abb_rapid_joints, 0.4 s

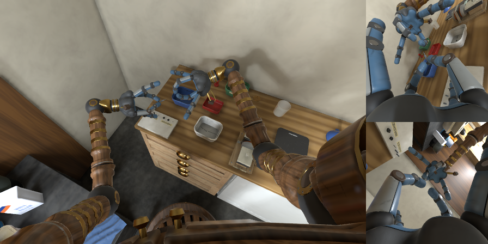R joints 44 26 -46 87 87 -93 -76, 670 -107 231, -2 93 -37, -1 37 93, 15, tips 0 -17 163, 146 0 157, 0 17 163, -146 0 157. L joints -4 16 9 81 78 -94 6, 668 -12 201, 2 -99 -17, -100 -2 0, 8, tips 0 15 178, 125 0 172, 0 -13 178, -126 0 172. Torso joints 579. Base. Head -13 58. Camera 103 -17 910, 51 -11 -85, -22 -98 0
T_ROB_R: MoveAbsJ [44.5,26.5,-45.8,86.6,87.4,-93.4,-75.5], vmax, fine, tool0;
T_ROB_R: g_MoveTo 14.9;
T_ROB_R: Set_thumb [0.0,-17.2,163.2];
T_ROB_R: Set_index [146.4,0.0,157.1];
T_ROB_R: Set_middle [-0.2,17.3,162.7];
T_ROB_R: Set_ring [-145.9,0.0,157.4];
T_ROB_L: MoveAbsJ [-4.1,16.1,8.8,81.2,78.5,-94.3,6.2], vmax, fine, tool0;
T_ROB_L: g_MoveTo 8.1;
T_ROB_L: Set_thumb [0.0,14.8,178.5];
T_ROB_L: Set_index [125.4,0.0,172.0];
T_ROB_L: Set_middle [0.1,-12.9,178.4];
T_ROB_L: Set_ring [-125.8,0.0,171.8];
Set_torso [579.1];
Set_base [0.0,0.0,0.0];
Set_head [-12.7,58.5];

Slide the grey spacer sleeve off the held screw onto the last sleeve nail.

T_ROB_R: MoveAbsJ [44.4,26.7,-45.7,86.3,87.5,-93.4,-75.6], vmax, fine, tool0;
T_ROB_R: g_MoveTo 15.1;
T_ROB_R: Set_thumb [0.0,-17.1,163.2];
T_ROB_R: Set_index [146.6,0.0,157.4];
T_ROB_R: Set_middle [-0.2,17.6,163.1];
T_ROB_R: Set_ring [-145.6,0.0,156.8];
T_ROB_L: MoveAbsJ [-4.1,16.2,8.8,81.1,78.4,-94.3,6.2], vmax, fine, tool0;
T_ROB_L: g_MoveTo 0.0;
T_ROB_L: Set_thumb [0.0,11.4,176.6];
T_ROB_L: Set_index [128.4,0.0,170.9];
T_ROB_L: Set_middle [0.3,-8.4,176.2];
T_ROB_L: Set_ring [-127.8,0.0,170.8];
Set_base [0.1,0.0,0.0];
Set_head [-12.7,58.4];
